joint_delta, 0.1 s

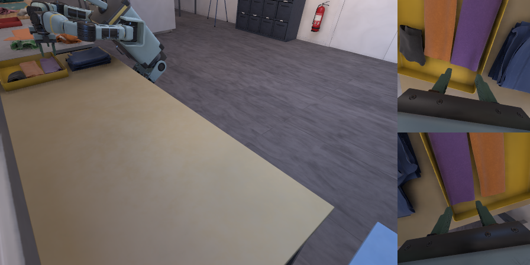R joints 143 27 -94 87 -82 90 -30, 592 -125 129, 15 0 -99, 99 -1 15, 55. L joints 138 25 -87 84 -86 95 -31, 597 121 131, 14 0 -99, -99 0 -14, 55. Torso joints 276. Base. Camera 732 1857 626, -49 -62 -61, -79 61 0

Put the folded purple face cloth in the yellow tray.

R509493507475508514484502 L510491506475506512484502 B500500500
